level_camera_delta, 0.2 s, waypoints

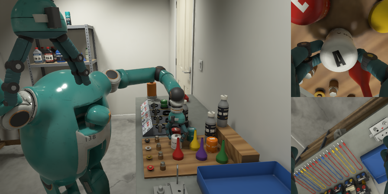R -180 80 359, 0 100 0, 50 0 86, 126, tips 0 -75 146, 12 74 147, -12 74 147. L 141 503 907, 0 100 1, 75 0 -66, 46, tips 0 32 145, 12 -31 146, -12 -31 146. Base. Camera 572, -1 29 96, 100 4 0

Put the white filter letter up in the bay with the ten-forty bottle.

R500500500 L500466504500500500485t500486497i500510498m500510498 B500500500
